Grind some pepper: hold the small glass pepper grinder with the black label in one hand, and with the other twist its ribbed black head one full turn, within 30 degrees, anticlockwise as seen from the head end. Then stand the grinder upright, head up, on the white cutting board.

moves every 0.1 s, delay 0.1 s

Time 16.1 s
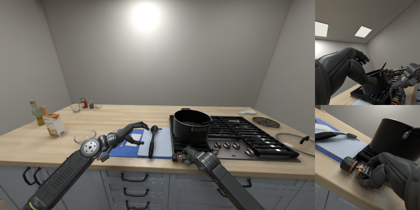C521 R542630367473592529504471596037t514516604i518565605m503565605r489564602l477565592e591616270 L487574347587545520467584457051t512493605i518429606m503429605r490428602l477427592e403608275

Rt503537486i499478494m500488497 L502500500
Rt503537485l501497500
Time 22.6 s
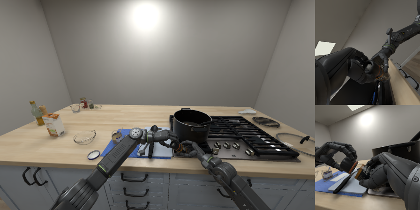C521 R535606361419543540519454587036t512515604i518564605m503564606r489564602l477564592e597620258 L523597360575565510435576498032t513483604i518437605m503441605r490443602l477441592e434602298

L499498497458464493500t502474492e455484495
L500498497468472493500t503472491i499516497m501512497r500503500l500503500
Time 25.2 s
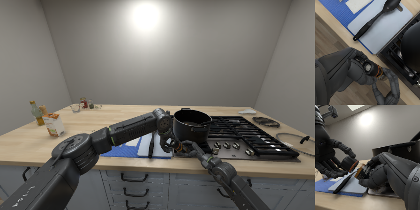C521 R535606361419543540519454587036t514516604i518564606m503564606r489563602l477562592e596620258 L523597360576564510564428474047t512491604i518431606m503431606r490432602l477430592e441562310

L499499499523519502500l500497500e481481497
L499499499537531504500t500501500
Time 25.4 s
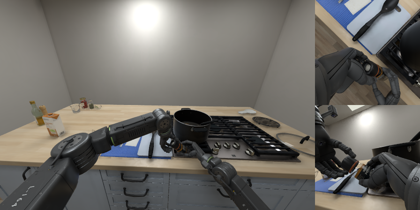C521 R535606361419543540519454587036t513515604i518564606m503563605r489563602l477562592e596620258 L523597360576564510563431464049t512492604i518430606m503430606r490430602l477427592e439560309

L498499497547539506500
L498499497552544507500
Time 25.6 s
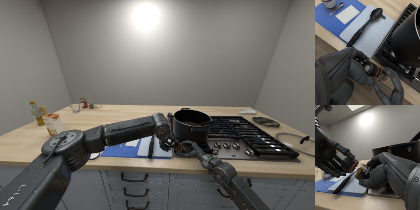C521 R535606361419543540519454587036t513515605i518564606m503563605r489563602l477562592e596620258 L523597360576564510557441443050t512492604i518429606m503430606r490429602l477427592e436559309

L499499497555546507500
L499499497556547507500
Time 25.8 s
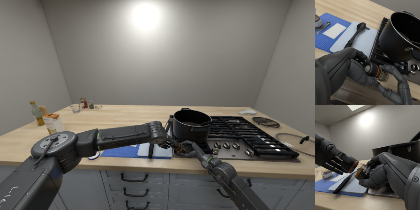C521 R535606361419543540519454587036t513515605i518564606m503563605r489563602l477562592e596620258 L523597360576564510536472411050t512492604i518429606m503430606r490429602l477427592e428560307

Re500500502 L500500497556547507500e468523489
L499500497556547507500
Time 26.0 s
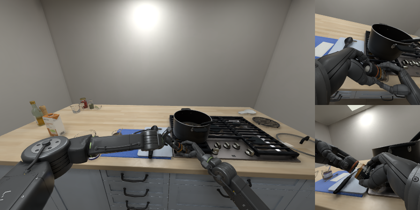C521 R535606361419543540519454587036t513515605i518564606m503563605r489563602l477562592e596620258 L523597360576564510510503401050t512492604i518429606m503430606r490429602l477427592e422564305

L499500497556547506500
L498500497556547506500
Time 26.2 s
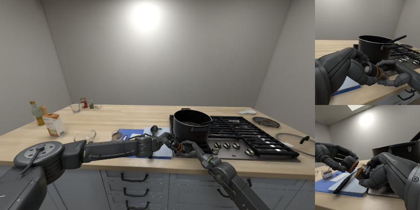C521 R535606361419543540519454587036t513515605i518564606m503563605r489563602l477562592e597620258 L524596360576564509483534407050t512492604i518429606m503430606r490429602l477427592e418568304

Ri500484496r501498500l499498500 L498501498556546506500
L498502498556546507500
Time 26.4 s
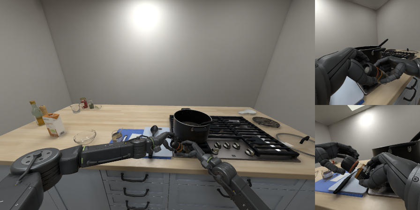C521 R535606361419543540519454587036t513515605i518564606m503563605r489563602l477562592e597620258 L524596360577564509465554423050t512492604i518429606m503430606r490429602l477427592e417570303

L498503499556546507500e522529503
L498503499554545507500t500498500m500501499r500503500l500503500
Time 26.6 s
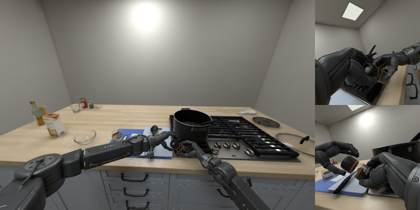C521 R535606361419543540519454587036t513515604i518564605m503563605r490563602l477562592e597620258 L524596360576564510442574465050t512492604i518429606m503430606r490429602l477427592e419578303

L498503499551543506500t501490499i500504499m500503499
L498501499540534505500t500498500i500502500m500502500r500502500l500501500
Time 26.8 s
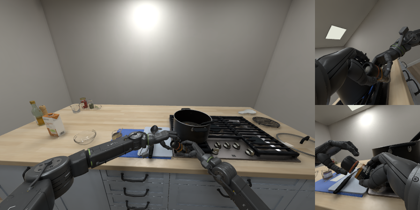C521 R535606361419543540519454587036t513515604i518564605m503563605r490563602l477562592e597620258 L524597360576564510435576504046t513489604i518430605m503431605r490431602l477430592e425580304

L498500498525521503500t500493500i500504500m500503500r500501500l500500499
Lt499503500i500501500m500501500
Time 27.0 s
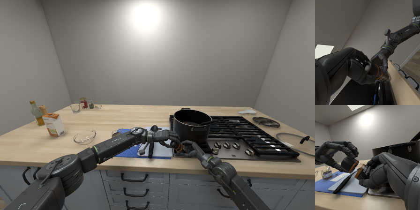C521 R535606361419543540519454587036t513515604i518564605m503563605r490563602l477562592e596620258 L523597359576564510436572528042t513487604i518432605m503433605r490432602l477430592e430579306

Lt500502500
Lt500496500i500505500m500505500r500505500l500505500
